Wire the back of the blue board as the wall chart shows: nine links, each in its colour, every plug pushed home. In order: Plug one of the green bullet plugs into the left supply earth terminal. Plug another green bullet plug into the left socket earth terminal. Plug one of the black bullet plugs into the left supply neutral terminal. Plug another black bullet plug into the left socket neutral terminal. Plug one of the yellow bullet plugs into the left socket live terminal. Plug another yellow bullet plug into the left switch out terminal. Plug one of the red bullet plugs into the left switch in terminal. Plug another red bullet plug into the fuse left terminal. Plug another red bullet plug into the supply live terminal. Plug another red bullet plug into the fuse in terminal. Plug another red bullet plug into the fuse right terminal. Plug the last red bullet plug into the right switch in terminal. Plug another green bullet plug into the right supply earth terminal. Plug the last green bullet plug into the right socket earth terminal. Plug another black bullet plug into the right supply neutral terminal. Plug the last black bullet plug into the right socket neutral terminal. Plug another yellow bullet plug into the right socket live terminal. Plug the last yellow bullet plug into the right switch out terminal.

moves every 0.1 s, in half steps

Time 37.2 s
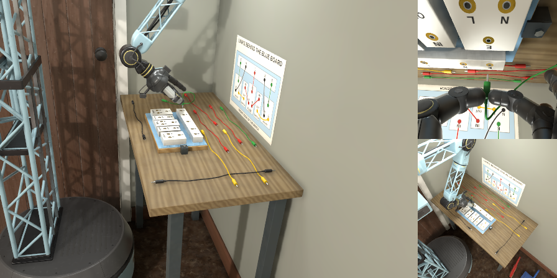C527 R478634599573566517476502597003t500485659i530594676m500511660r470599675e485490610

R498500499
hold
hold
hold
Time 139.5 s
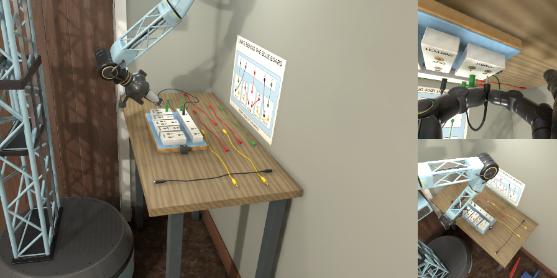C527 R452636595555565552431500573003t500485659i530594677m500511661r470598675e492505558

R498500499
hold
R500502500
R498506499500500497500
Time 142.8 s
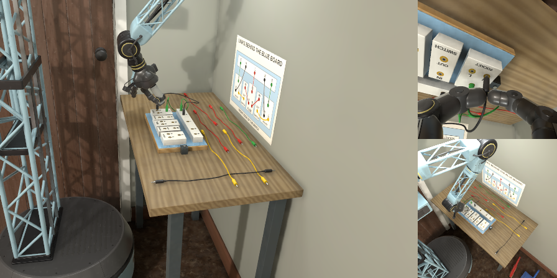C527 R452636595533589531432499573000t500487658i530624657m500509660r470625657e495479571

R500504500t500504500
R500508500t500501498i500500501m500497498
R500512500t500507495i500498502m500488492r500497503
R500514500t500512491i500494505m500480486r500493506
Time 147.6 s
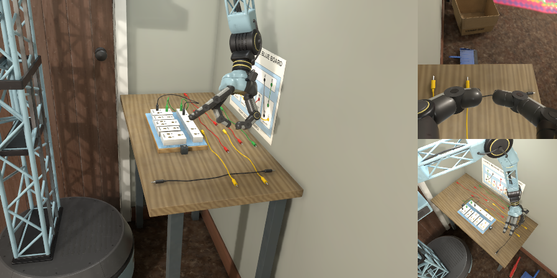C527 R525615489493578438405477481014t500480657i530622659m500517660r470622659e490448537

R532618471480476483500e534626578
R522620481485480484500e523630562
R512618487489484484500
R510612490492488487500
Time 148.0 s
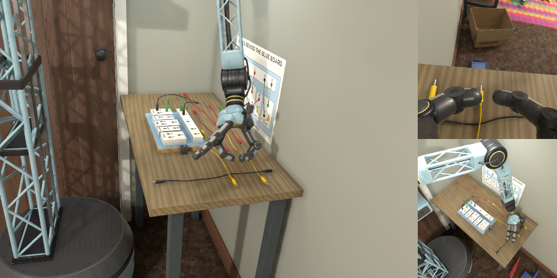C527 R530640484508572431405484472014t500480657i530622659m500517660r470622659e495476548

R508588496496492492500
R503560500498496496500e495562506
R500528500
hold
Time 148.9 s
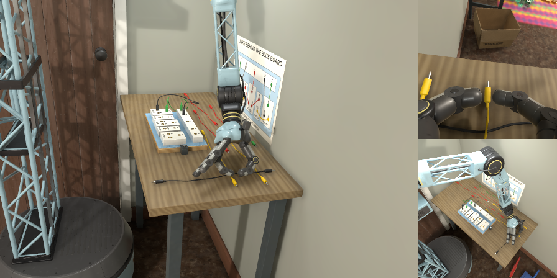C527 R531651484512570430406486470014t500480657i530622659m500517660r470622659e494490550

R497506500
R496510499500498500500
R496512499
R496512502
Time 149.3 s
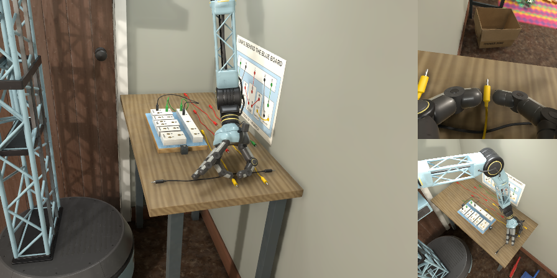C527 R530653484512570430406486469014t500480657i530622659m500517660r470622659e494492551

R499510502
R499510502
R498510499
R500510500
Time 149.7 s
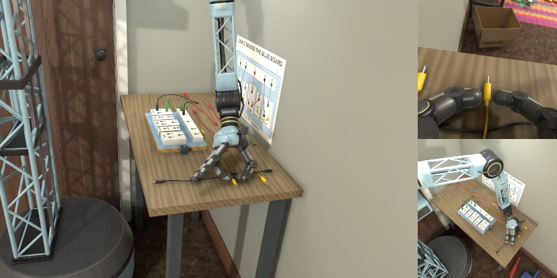C527 R530655484512570430406485469014t500480657i530622659m500517660r470622659e494494551

R500510500
R500508500
R499498502t500499501
Rt500499502
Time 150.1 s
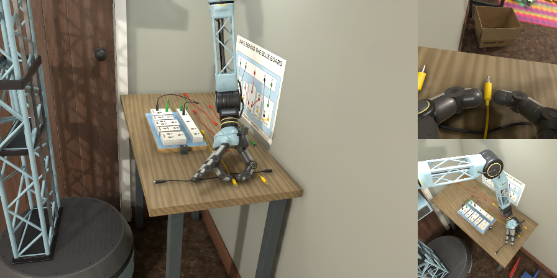C527 R530655484512570430406486469013t500481657i530622659m500517660r470622659e494495551

Rr500504496
hold
Rr500504497
hold
Rt500503500i500502498m500497500r500502498
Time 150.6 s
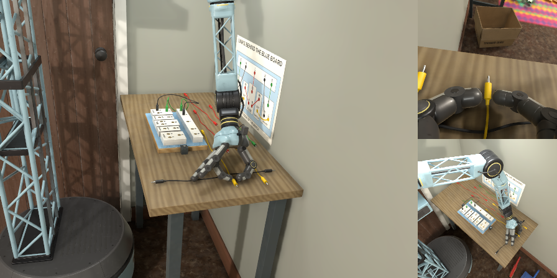C527 R530655484512570430406486469014t500481658i530622659m500517660r470625657e494495551

R500502500t500505500m500495500
hold
Rt500504500i500503497m500495500
Rt500504500m500495500
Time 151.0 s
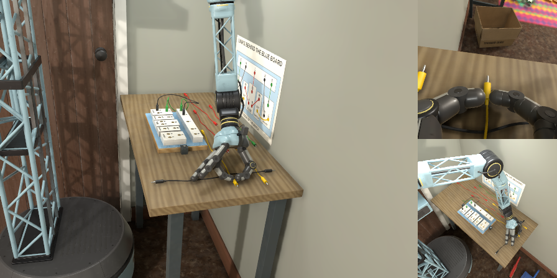C527 R530655484512570430406486469004t500485658i530621660m500512660r470625656e494495551

Rm500495500
Rt500504497i500502498m500492495r500497503
Rt500509493i500499501m500483488r500493506
Rt500513490i500495504m500476482r500493506
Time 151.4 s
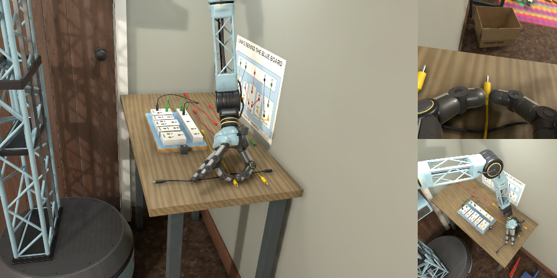C527 R530655484512570430406486469003t500485658i530619662m500512661r470621660e494495551

Ri500493506m500477483r500493506
Rt500515491i500492506m500475483r500492506
Ri500493505
Ri500495504r500492506
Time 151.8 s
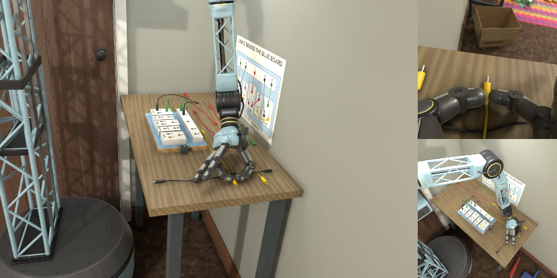C527 R530655484511570430406485469003t500485658i530609670m500512661r470617663e494495551

Rr500492506
R503498500
R503494500
R502486501i500499500r500492506
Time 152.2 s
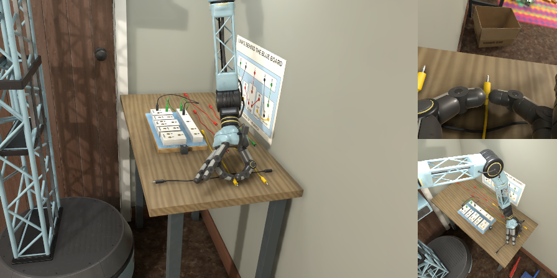C527 R530654484511570430406485469003t500485658i530608670m500512661r470613666e494494551

R499476504i500499501r500492505
R496468509t500514491i500497502m500477485r500494504
R494464515t500511493i500494503m500482489
R496470512t500508496i500496502m500488493r500494503
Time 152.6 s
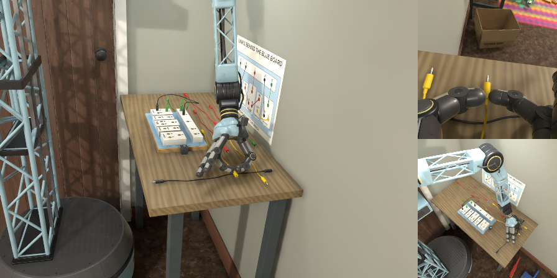C527 R529647487512570430406486469003t500485658i530603673m500511661r470606671e495488554

R498486506r500496502
Ri500497501
Rr500497501
hold
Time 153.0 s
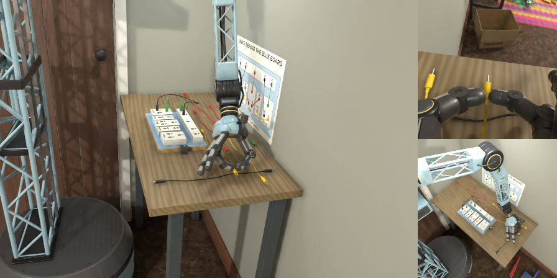C527 R529647487512570430406486469003t500485659i530600674m500512661r470600674e495486554

R498486506i500496502r500497501
R496462515504502501500i500496502r500496502e502452494
R495432526510504503500
R493408532513506502500t500508495i500497501m500486492r500496502e500394543
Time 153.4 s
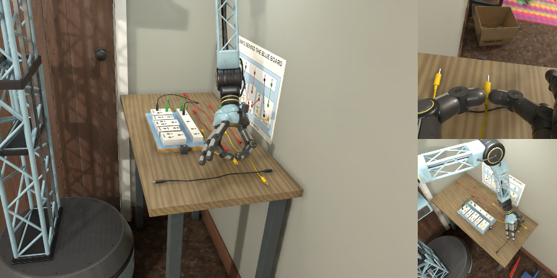C527 R528636491510574433406486470003t500485659i530596676m500511661r470596676e495476554

R492394541515506504500t500510493m500484490e494378548
R492390551515506504500t500512492m500481488r500499500e486372509
R490392550516508505500t500514491m500479486
R487396558518508503500t500515490m500477484
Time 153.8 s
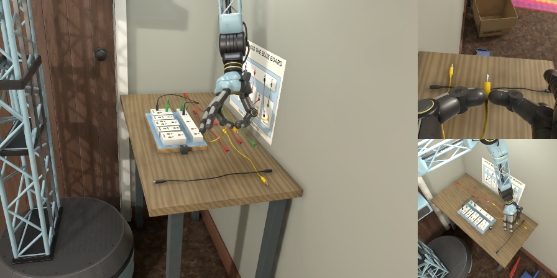C527 R526613502507581442405488473003t500485659i530594676m500511661r470595676e493450559

R486396575518508503500t500516489m500476483
R486402595519508504500
R487410600519508504500
R484418601518506503500
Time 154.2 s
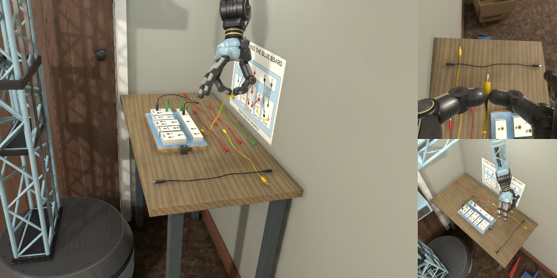C527 R523593522503588452403490476003t500485659i530594676m500511661r470595676e484425557

R485422606518506503500
R486422612518508503500
R486424612518508503500
R484424608518506503500
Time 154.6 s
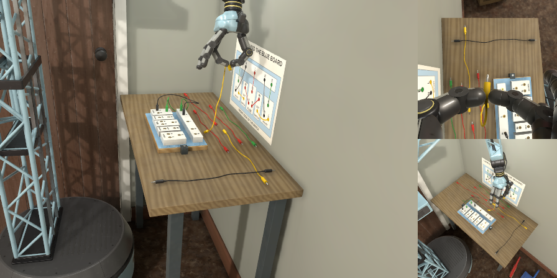C527 R520577546501593463403492479003t500485659i530594676m500511661r470595676e475408556

R484424608518506503500
R484424611518506503500
R483428612518506503500
R483436615520508503500
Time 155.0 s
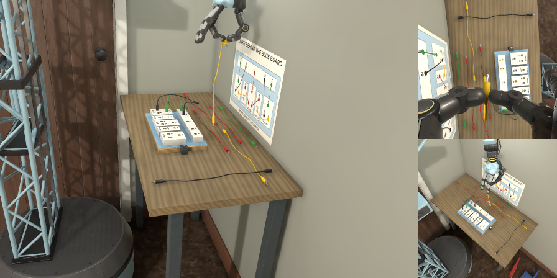C527 R516561570498597474402494483003t500485659i530594676m500511661r470595676e466396556

R485444619520508503500
R486458622520506503500
R485470626520506503500
R481482626520508503500
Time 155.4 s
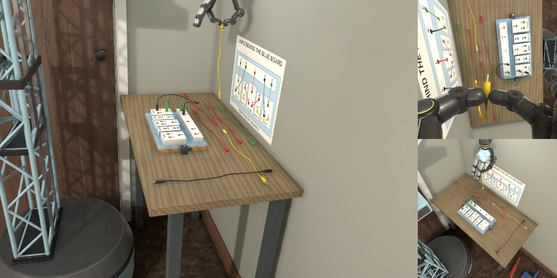C527 R513553593497599486401495486003t500485659i530594676m500511661r470595676e462391558

R473492625522508501500
R455498619522508501500
R434500611524508501500
R410500593524508501500
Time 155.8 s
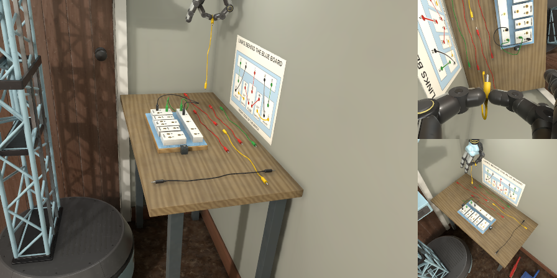C527 R502552621496600504400496492003t500485659i530594676m500511661r470595676e462391563

R391500575523508502500
R380510560523508502500
R380524550523508502500
R398558539523510502500
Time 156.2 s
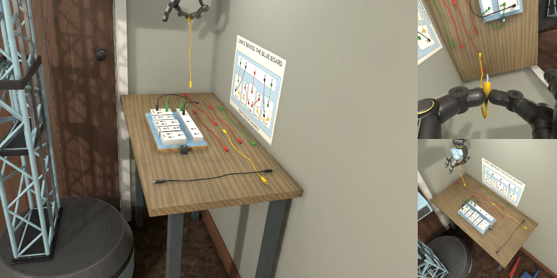C527 R477556634496598519400496498003t500485659i530594676m500511661r470595676e457386567

R424590528523510502500
R454612511523510502500
R482616494522510501500
R489608474523512500500
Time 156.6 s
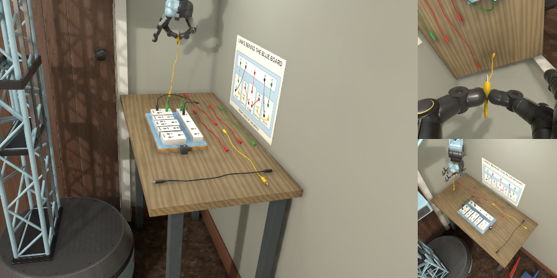C527 R469579635497594535400495505003t500485659i530594676m500511661r470595676e468400577

R484594458525516496500
R481586448527518498500
R479576444526518495500
R476566435526520492500
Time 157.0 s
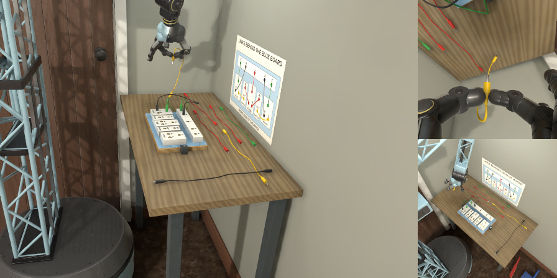C527 R465596625505586552402495517003t500485659i530594676m500511661r470595676e483422570

R473560432524524491500e551616418
R473558432523524490500e544626405
R477558428520524487500t500516488m500476484e533630402
R477558428518524486500e523634397
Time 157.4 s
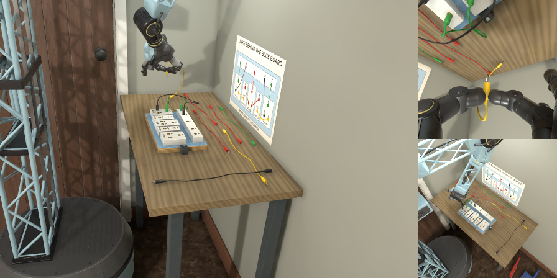C527 R460608611521576562406499534003t500485659i530594676m500511661r470595676e492447552

R475560424517522488500
R476564415514522488500
R479572414513520490500
R481586426510516490500e485628434
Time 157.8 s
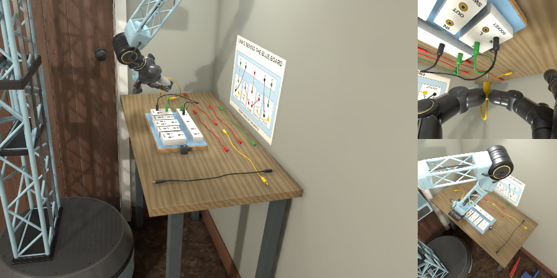C527 R456620596535568565411501546003t500485659i530594676m500511661r470595676e491475530

R486588445506510495500t500514490i500499500m500480488r500498501e481614458
R493572472502506497500t500513490m500481488
R498548489
R500522497
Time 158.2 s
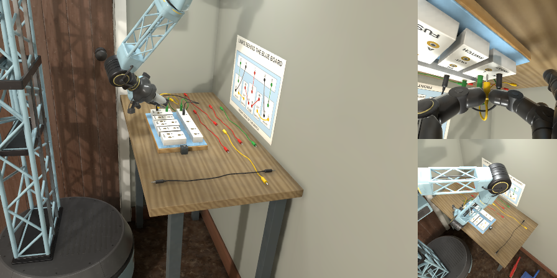C527 R455635588540564565414503551003t500485659i530593676m500511661r470594677e488494524

hold
Rt500512492m500483490
Rt500508494i500499501m500488494r500499500
Rm500489494
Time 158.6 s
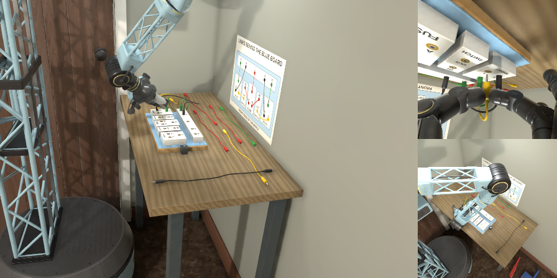C527 R455636588540565565414503551003t500486659i530593677m500512661r470593677e488494524

Ri500500501r500501500
Ri500501500
hold
hold
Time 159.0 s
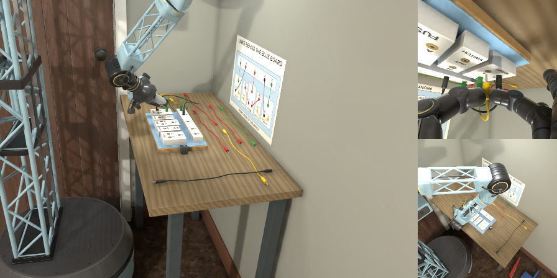C527 R455636588540565565414503551003t500486658i530594677m500512662r470594677e488494524

hold
hold
hold
hold
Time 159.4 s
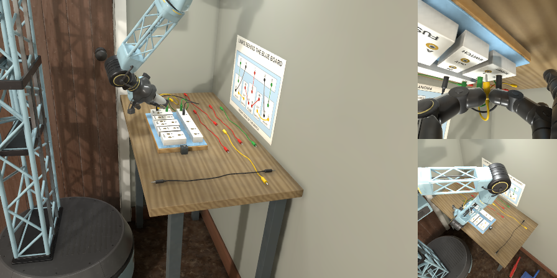C527 R455636588540565565414503551003t500486658i530594677m500512662r470594677e488494524

hold
hold
hold
R500500500502500501500
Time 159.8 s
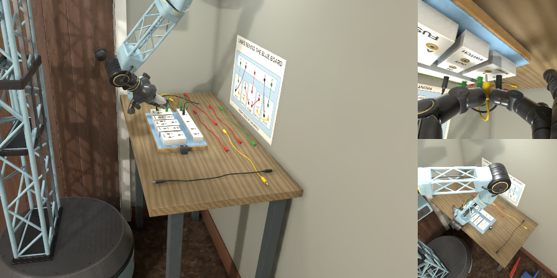C527 R455636588540565565414503551003t500486658i530594677m500512662r470594677e488494524

R500502500508504503500
R500504497512508507500
R500506497514510508500
R498504499514510505500i500501499m500486492r500500499
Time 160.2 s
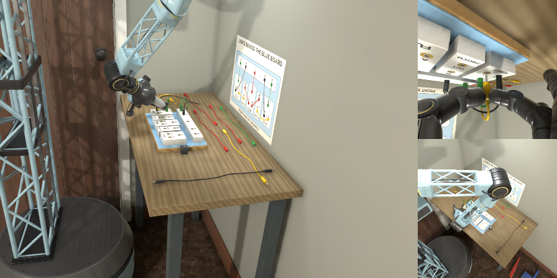C527 R455636588541562567417495555003t500486658i530594677m500512662r470594677e487497519

R500504500508506503500t500510494m500484490
R500504500t500511493m500482489
R500506500t500508495i500499500m500487492r500499500
R500506500t500507495r500500501
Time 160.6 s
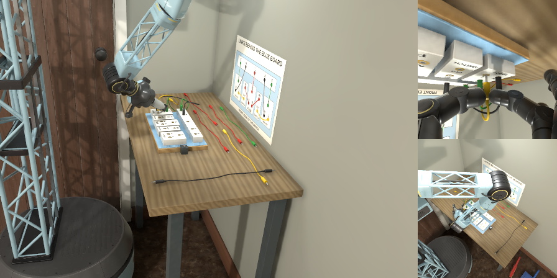C527 R455638588542560568418492557003t500486658i530594676m500512662r470593676e485499517

hold
Ri500501500r500501500
hold
hold
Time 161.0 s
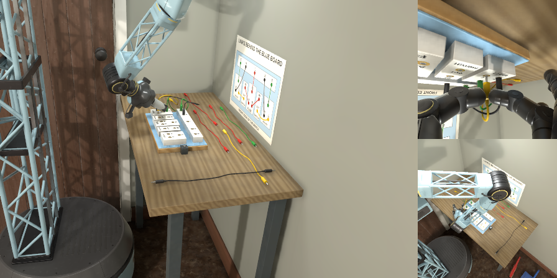C527 R455638588542560568418492557003t500486658i530594676m500512661r470594677e485499517

R500508500
R500512500
R500510500t500508495
Rt500510494m500484490
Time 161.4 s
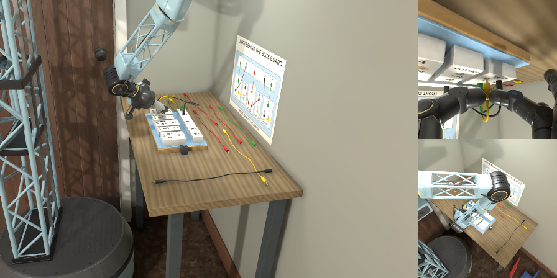C527 R455639588542560568418492557003t500485658i530595676m500512661r470594676e485500518

Rt500511493m500482489
Rt500513492m500480487
R500500500t500514491m500477485
hold
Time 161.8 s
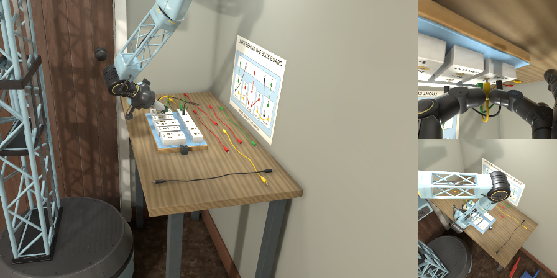C527 R455639588542560568418492557003t500486658i530595676m500512661r470594676e485500518

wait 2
Rt500512492m500480487
Rt500505497m500491495
R500502500t500499500m500500501
Rm500501500
Rt500499500
Rt500498500m500502500
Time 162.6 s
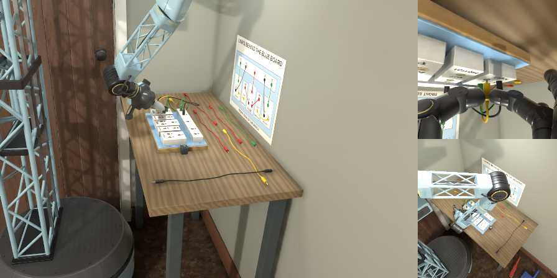C527 R455639588542560568418492557004t500485658i530595676m500512661r470594676e485501518

Rt500497500m500503500
Rt500495500i500511494m500506499r500511494
Ri500519490m500505499r500519489
Rt500498500i500520488m500503499r500523486
